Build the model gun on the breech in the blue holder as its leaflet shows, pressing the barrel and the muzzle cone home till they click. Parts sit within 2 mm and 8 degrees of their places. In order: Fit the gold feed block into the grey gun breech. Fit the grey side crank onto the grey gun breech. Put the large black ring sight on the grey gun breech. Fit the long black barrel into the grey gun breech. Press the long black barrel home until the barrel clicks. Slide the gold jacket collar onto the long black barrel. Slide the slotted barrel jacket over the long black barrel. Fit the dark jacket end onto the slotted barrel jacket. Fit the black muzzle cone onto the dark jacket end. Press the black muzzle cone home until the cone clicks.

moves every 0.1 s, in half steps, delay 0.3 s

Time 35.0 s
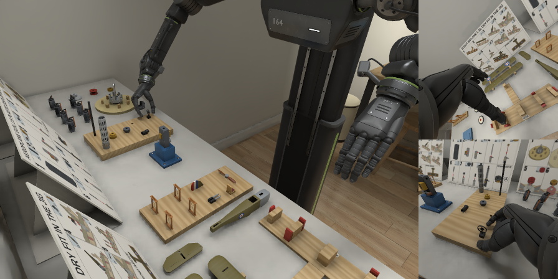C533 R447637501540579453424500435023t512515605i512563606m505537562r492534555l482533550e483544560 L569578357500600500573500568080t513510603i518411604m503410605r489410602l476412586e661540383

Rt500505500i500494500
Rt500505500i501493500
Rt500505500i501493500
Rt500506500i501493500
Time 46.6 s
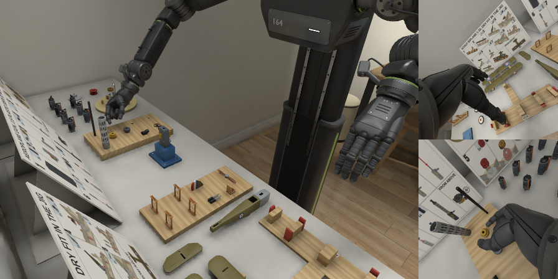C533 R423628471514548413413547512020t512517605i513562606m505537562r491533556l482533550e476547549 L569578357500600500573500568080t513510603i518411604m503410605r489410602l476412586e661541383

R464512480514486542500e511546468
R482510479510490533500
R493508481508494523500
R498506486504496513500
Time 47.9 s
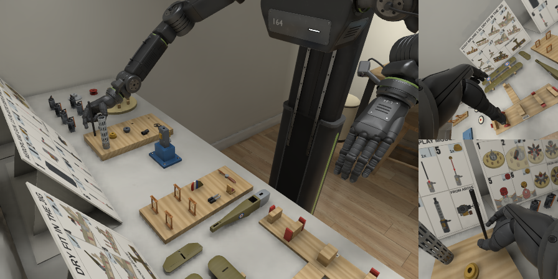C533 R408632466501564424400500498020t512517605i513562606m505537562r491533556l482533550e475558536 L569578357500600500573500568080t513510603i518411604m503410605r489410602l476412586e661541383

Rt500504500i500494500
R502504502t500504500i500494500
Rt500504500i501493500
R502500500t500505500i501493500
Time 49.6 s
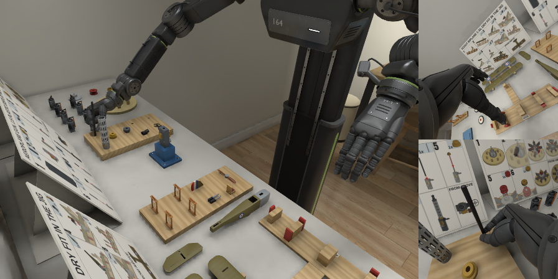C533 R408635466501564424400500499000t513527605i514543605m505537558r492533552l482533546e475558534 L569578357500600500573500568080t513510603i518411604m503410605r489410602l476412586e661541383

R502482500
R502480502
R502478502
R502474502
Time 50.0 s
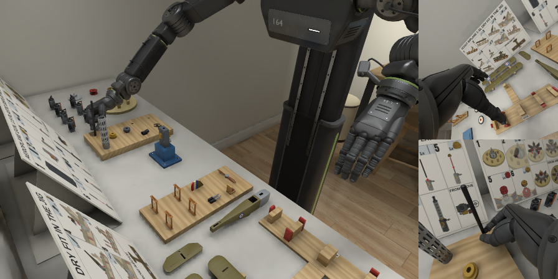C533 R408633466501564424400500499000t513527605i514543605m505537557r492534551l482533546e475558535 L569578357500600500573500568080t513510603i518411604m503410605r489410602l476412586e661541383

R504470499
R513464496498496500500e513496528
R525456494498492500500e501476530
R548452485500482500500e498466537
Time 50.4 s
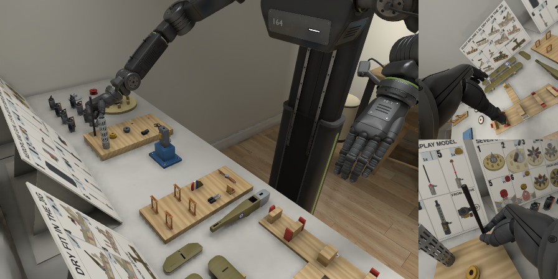C533 R408630466501565424400500499000t513528605i514543605m505537557r492534551l482533546e476557538 L569578357500600500573500568080t513510603i518411604m503410605r489410602l476412586e661541383

R571454475502472498500e507474541
R593454465501462496500e520488543
R606450459499458496500e521492541
R614450458499456496500e516486534
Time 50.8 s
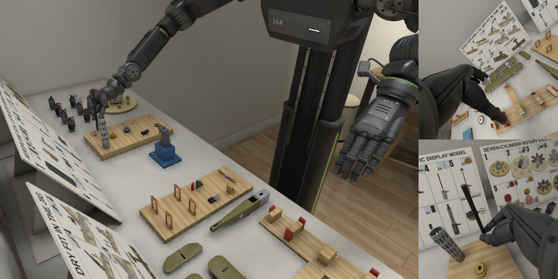C533 R413623464506564424400500492000t513528605i514543605m505537557r492534551l482533546e477554543 L569578357500600500573500568080t513510603i518411604m503410605r489410602l476412586e661540383

R618452455499456496500e508484525
R618454455501456496500e505486517
R620456453501454496500e502490510
R618460455501452496500
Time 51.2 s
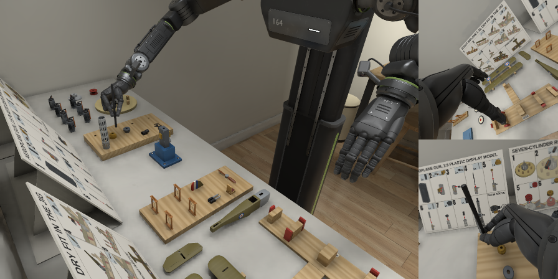C533 R432615458526565428405502468000t513528605i514543605m505537557r492534551l482533546e479551550 L569578357500600500573500568080t513510603i518411604m503410605r489410602l476412586e661541383

R616462455501452496500
R605470459501452496500
R587478464501456496500
R563490475499464496500
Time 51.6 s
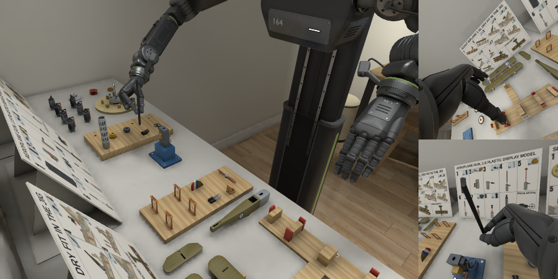C533 R453608451545565439417505444000t513528605i514543605m505537557r492534551l482533546e479549553 L569578357500600500573500568080t513510603i518411604m503410605r489410602l476412586e661540383

R542498484499474496500
R523504492
R511508496
R506508499500498500500
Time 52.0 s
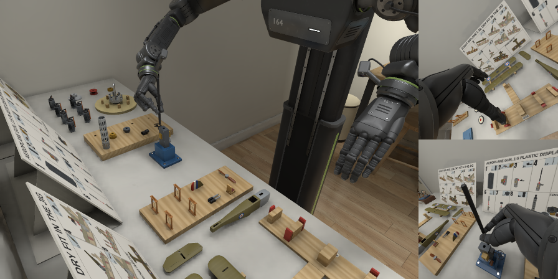C533 R467604445560564452434506425000t513528605i514543605m505537557r492534551l482533546e479551551 L569578357500600500573500568080t513510603i518411604m503410605r489410602l476412586e661540383

hold
hold
hold
hold
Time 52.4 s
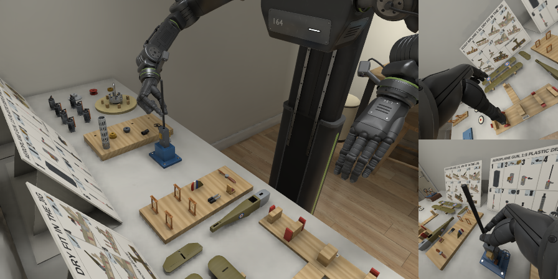C533 R470606444563563455437507423000t513528605i514543605m505537557r492534551l482533546e480554549 L569578357500600500573500568080t513510603i518411604m503410605r489410602l476412586e661540383

hold
hold
R501500504
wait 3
R498506500
R498512500
R498512500
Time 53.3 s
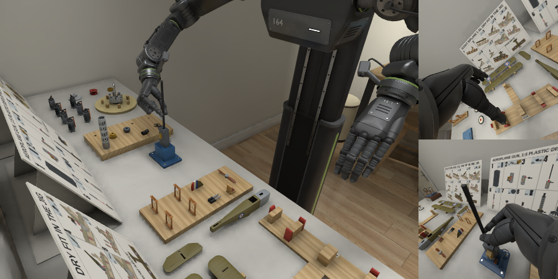C533 R469606445563563455437507423000t513528605i514543605m505537557r492534551l482533546e480554549 L569578357500600500573500568080t513510603i518411604m503410605r489410602l476412586e661540383

hold
R502500502498500500500
R503498504496500501500
hold
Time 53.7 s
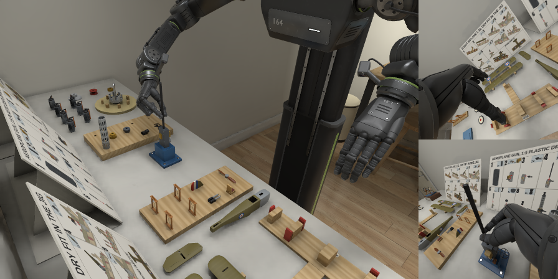C533 R469608444563563455437507423000t513528605i514543605m505537557r492534551l482533546e480555549 L569578357500600500573500568080t513510603i518411604m503410605r489410602l476412586e661540383

R503500504
hold
hold
hold
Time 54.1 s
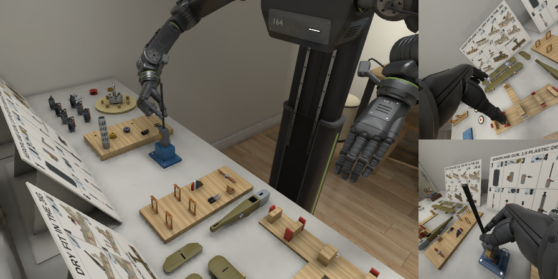C533 R469608445563563454437506422000t513528605i514543605m505537557r492534551l482533546e481556549 L569578357500600500573500568080t513510603i518411604m503410605r489410602l476412586e661540383

R502502502500500502500
R502504502
R502506502
R500508502500500502500
R500508502
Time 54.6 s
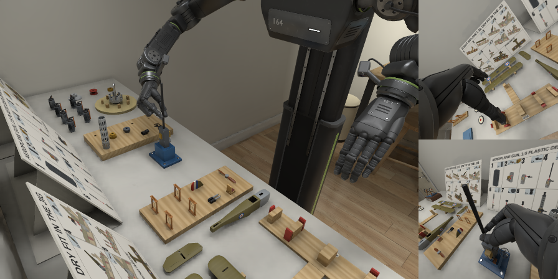C533 R469608445563563454437505422000t513528605i514543605m505537557r492534551l482533546e481556549 L569578357500600500573500568080t513510603i518411604m503410605r489410602l476412586e661540383

R500508502
R502506502
hold
hold
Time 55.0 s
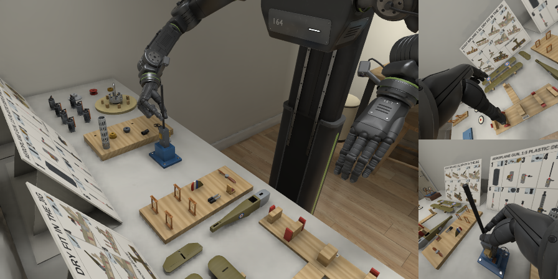C533 R469610445562564454437505422000t513528605i514543605m505537557r492534551l482533546e481556549 L569578357500600500573500568080t513510603i518411604m503410605r489410602l476412586e661540383

Rt500505498i500498499
Rt500502500i500499500
Rt500499500i500501500
R502498502t500499500
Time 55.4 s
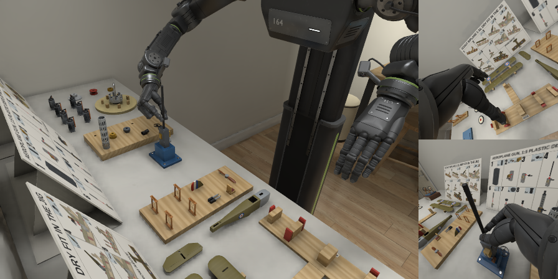C533 R469610445562564454437505422000t513528605i514543605m505537557r492534551l482533546e482557549 L569578357500600500573500568080t513510603i518411604m503410605r489410602l476412586e661540383

Rt500499500i500503501
Rt500498500i499504501
Rt500495499i499510500m500500501r500500501l500500501
Rt499492499i498515499m500500503r500500502
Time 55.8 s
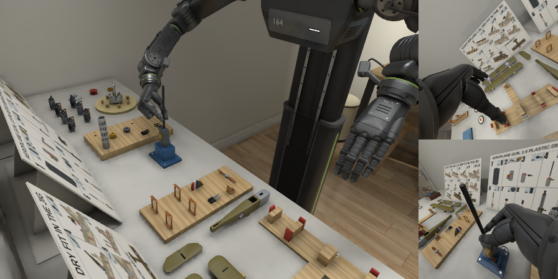C533 R469610445562564454437505422001t513525605i514542605m505537557r492534551l482533546e482557549 L569578357500600500573500568080t513510603i518411604m503410605r489410602l476412586e661540383

Rt499495499i499512499m500500504l501499502
Rt499499500m500499503r500500502l501499502
Rt500502500m500500502r500500502l500500501
Rl500500501
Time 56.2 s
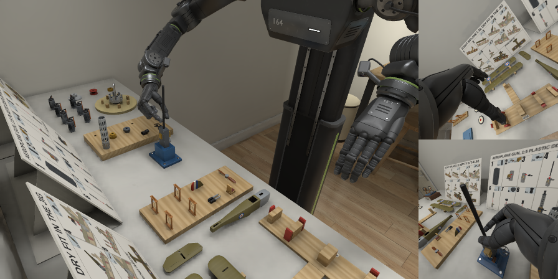C533 R469610445562564454437505422010t513521605i513550606m506537558r492534552l482533547e482557549 L569578357500600500573500568080t513510603i518411604m503410605r489410602l476412586e661540383

Rr500500501l500500501
R500496500r500500501
R498492502
R495480507
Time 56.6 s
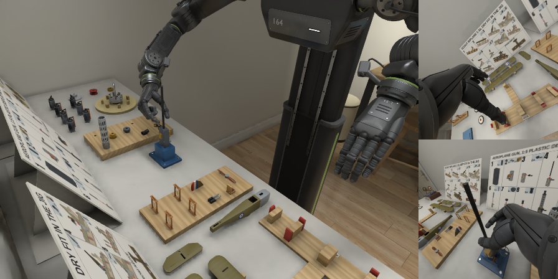C533 R469610445562564454437505422014t513520604i513558605m506537562r492534554l482533549e482557549 L569578357500600500573500568080t513510603i518411604m503410605r489410602l476412586e661540383

R488464512
R483444517
R479428520
R485410521
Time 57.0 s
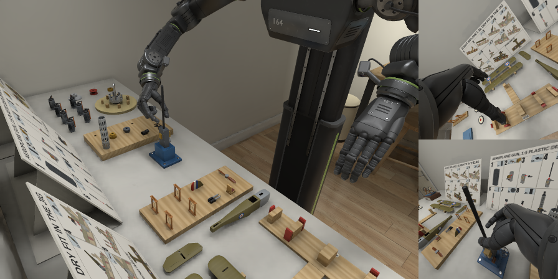C533 R469609445562564454437505422014t513521604i513558605m506537562r492534555l482532550e481556549 L569578357500600500573500568080t513510603i518411604m503410605r489410602l476412586e661540383

R495400519
R511402514
R520416509
R527440505
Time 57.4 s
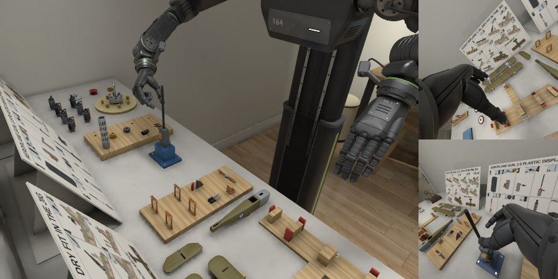C533 R466597448561564454437505423014t513521604i513558605m506537562r492534555l482532550e479548553 L569578357500600500573500568080t513510603i518411604m503410605r489410602l476412586e661540383

R529462503
R523482504
R517494503
R509498503
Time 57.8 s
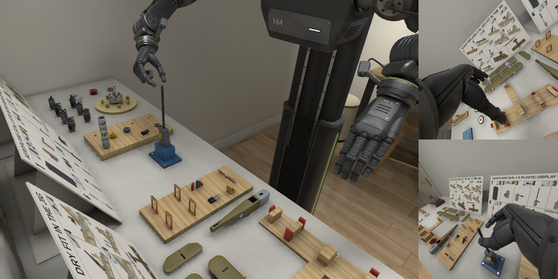C533 R468582450561564454437505423014t513521604i513558605m506537562r492534555l482532550e478536558 L569578357500600500573500568080t513510603i518411604m503410605r489410602l476412586e661540383

hold
hold
R506500499
R510500496
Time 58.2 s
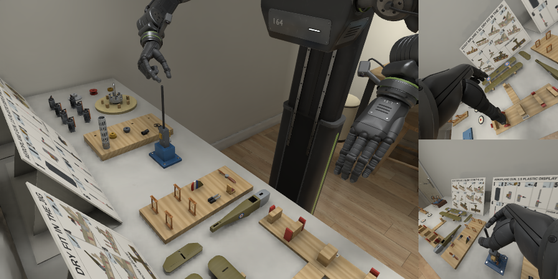C533 R471580450562564454437505423014t513521604i513558605m506537562r492534555l482532550e478533559 L569578357500600500573500568080t513510603i518411604m503410605r489410602l476412586e661540383

R513500494
R513500494
R510502496
R506504499
R502504502
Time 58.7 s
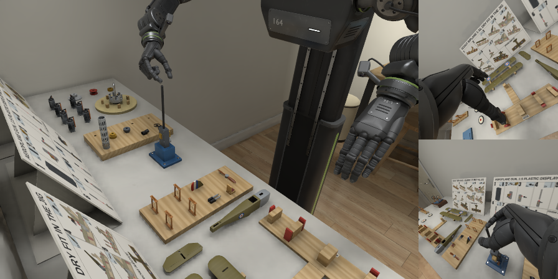C533 R472580450562564454437505423014t513521604i513558605m506537562r492534555l482532550e478534558 L569578357500600500573500568080t513510603i518411604m503410605r489410602l476412586e661540383

R502506502
R500506502
R500506502
R500506500
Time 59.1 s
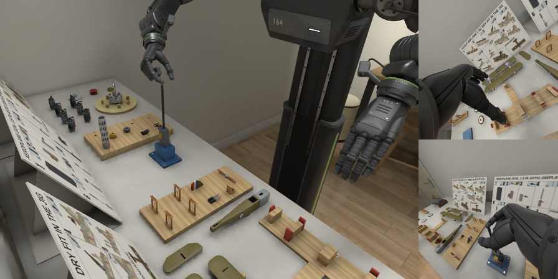C533 R473581449562564454437505422014t513521604i513558605m506537562r492534555l482532550e478535558 L569578357500600500573500568080t513510603i518411604m503410605r489410602l476412586e661540383

R498508498
R498510500
R498512500500500500500
R498512500
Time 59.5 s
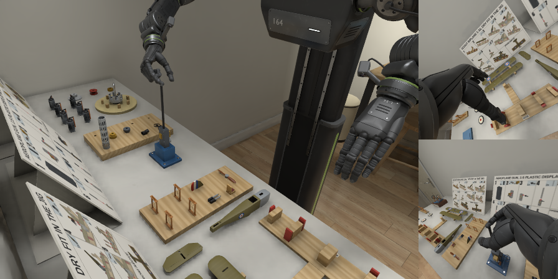C533 R473582449562564454437505422014t513521604i513558605m506537562r492534555l482532550e478535558 L569578357500600500573500568080t513510603i518411604m503410605r489410602l476412586e661540383

R500514500
R500514502i498505501
Ri497506502
R501506504i497507502
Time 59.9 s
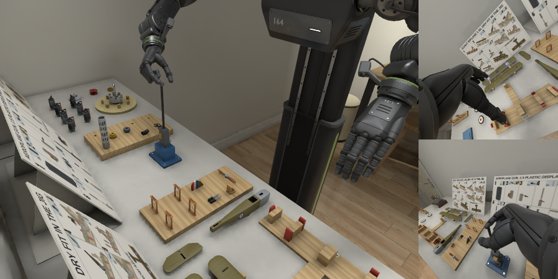C533 R472583448561564453437504422012t513521604i514554604m506537562r492534555l482532550e478537557 L569578357500600500573500568080t513510603i518411604m503410605r489410602l476412586e661540383

R503502504i496508502
R503500504i496509501
R503496504i496508501
R505494505i496507501
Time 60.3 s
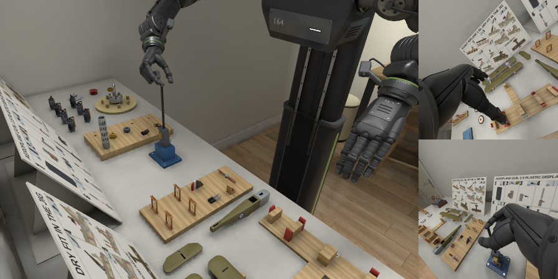C533 R472583448561563453437504422012t513521604i514554605m506537562r492534555l482532550e478537557 L569578357500600500573500568080t513510603i518411604m503410605r489410602l476412586e661540383

R505492505
R503492504i498503500
R502492502i498500499
R502494502i500497499
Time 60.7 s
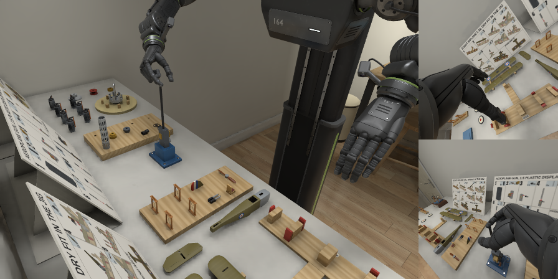C533 R473582449562564454437504422015t513521604i512560606m506537562r492534555l482532550e478536558 L569578357500600500573500568080t513510603i518411604m503410605r489410602l476412586e661540383

Ri501495499
hold
hold
R485502509500506502500t500494500i500505500
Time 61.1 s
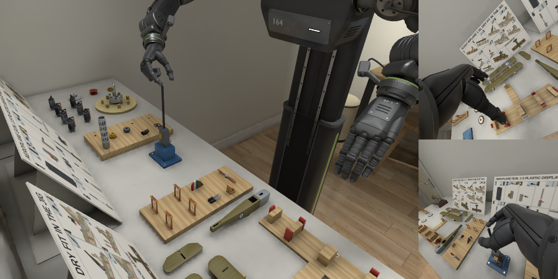C533 R473581449562564454437505422016t513521604i512562606m506537562r492534555l482532550e478535558 L569578357500600500573500568080t513510603i518411604m503410605r489410602l476412586e661540383

R469508518503512506500t500490500i500510500
R447528523505514507500
R434548528505516507500
R422568528505514507500
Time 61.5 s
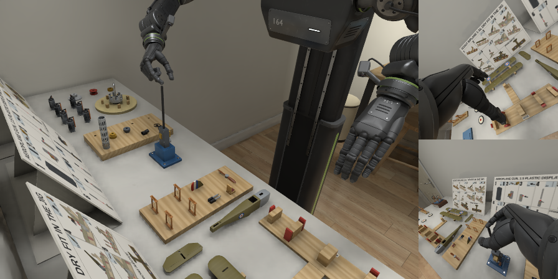C533 R472581449561564453436505423015t513520604i512559605m506537562r492534555l482532550e478534558 L569578357500600500573500568080t513510603i518411604m503410605r489410602l476412586e661540383

R416580531505514507500e504542489
R412588532503514508500e505554483
R412592532503514508500
R412592530505514507500
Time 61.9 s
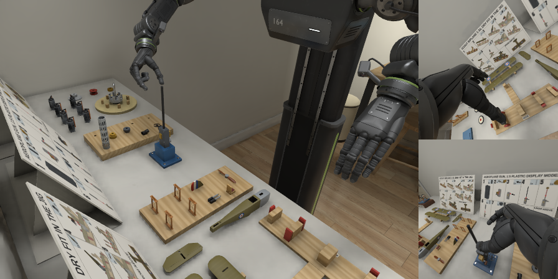C533 R461588453554568450430504429029t513511604i512568605m506537562r492534555l482532550e478536558 L569578357500600500573500568080t513510603i518411604m503410605r489410602l476412586e661540383

R414594529505514507500
R414594529505514507500
R417594527505516507500
R427588523505516507500
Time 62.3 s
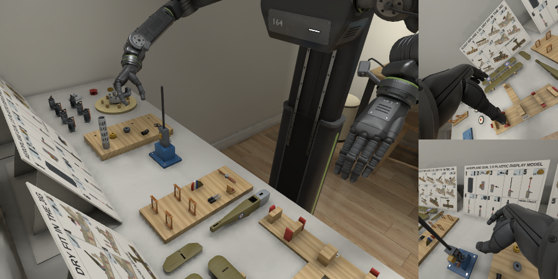C533 R445604458548570448424503435029t513511604i512568605m506537562r492534555l482532550e479547555 L569578357500600500573500568080t513510603i518411604m503410605r489410602l476412586e661541383

R441578521506516509500
R458564516506514509500
R475548508505512507500
R489530504
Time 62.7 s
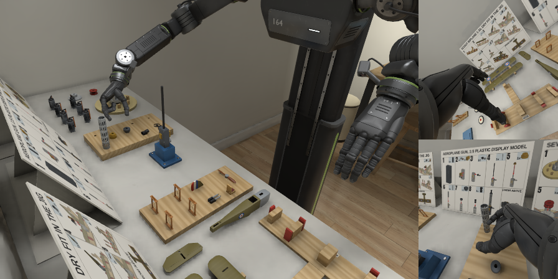C533 R430621463541573446419502442029t513511604i512568605m506537562r492534555l482532550e482560546 L569578357500600500573500568080t513510603i518411604m503410605r489410602l476412586e661541383

R496518503503506504500
hold
hold
hold
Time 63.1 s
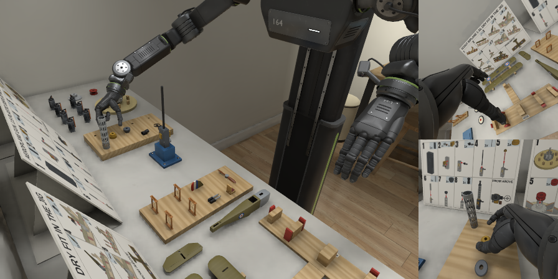C533 R424630464535576445415500447029t513511604i512568605m506537562r492534555l482532550e483566539 L569578357500600500573500568080t513510603i518411604m503410605r489410602l476412586e661541383

hold
R500508500t500506500i500495500
R500518500
R502524500i500495500
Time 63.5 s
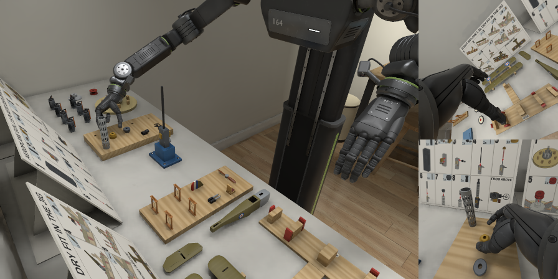C533 R423632465533577445414500449029t513511604i512568605m506537562r492534555l482532550e483566539 L569578357500600500573500568080t513510603i518411604m503410605r489410602l476412586e661541383

R502524502t500504500i500495500
R502518502t500504500i500495500
R502512502i500495500
R502506500t500504500i500494500
